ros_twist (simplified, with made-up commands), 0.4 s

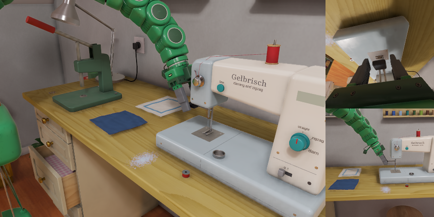R 485 639 920, 50 4 -87, -9 100 -1, 52. Camera 1031 102 1217, -74 56 -38, 61 79 0

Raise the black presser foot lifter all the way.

twist: {linear: {x: 0.001, y: -0.001, z: -0.003}, angular: {x: -0.01, y: 0.00, z: 0.02}}
gripper: {position: 0.026}
